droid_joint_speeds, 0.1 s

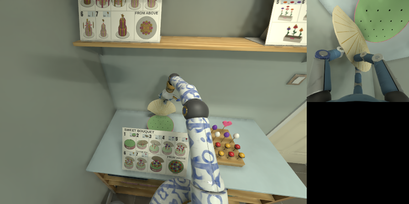R joints -6 54 10 48 1 64 -110, 718 159 1050, 20 20 -96, -51 86 7, 31, tips 0 -34 146, -3 -1 134, -29 18 147. Torso joints 594. Base. Camera 25 162 1628, 76 10 -64, 12 -99 0

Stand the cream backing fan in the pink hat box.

[0.00, 0.02, 0.00, -0.01, 0.00, 0.00, 0.00, 0.76, 0.000, 0.000, 0.000, 0.000, 0.000, 0.000, 0.000, 0.000, 0.000, 0.000, 0.000, 0.000, 0.00]
